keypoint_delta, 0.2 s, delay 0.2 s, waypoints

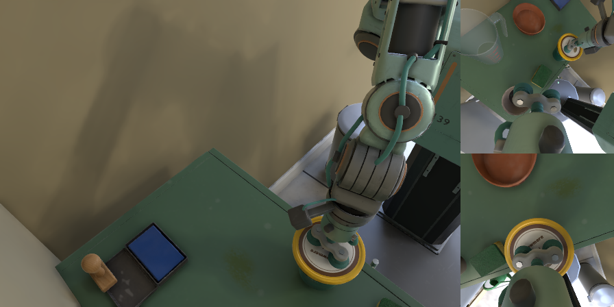R 128 546 242, -17 98 -14, -60 1 80, 0. L 288 407 58, -42 87 25, 29 -13 95, 40. Camera 639, -4 77 64, 100 5 0

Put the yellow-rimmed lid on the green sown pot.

R501516500498500500498500500 L500500500
